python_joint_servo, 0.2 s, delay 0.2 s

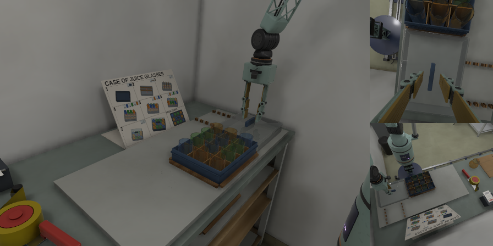R joints 23 33 122 0 25 -113, 611 -244 957, 0 0 -100, 100 0 0, 52. Torso joints 151. Camera 202 780 1363, 57 -72 -40, -77 -64 5
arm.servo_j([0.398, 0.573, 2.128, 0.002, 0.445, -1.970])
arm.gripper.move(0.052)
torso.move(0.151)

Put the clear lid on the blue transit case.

arm.servo_j([0.398, 0.599, 2.137, 0.002, 0.406, -1.970])
arm.gripper.move(0.036)
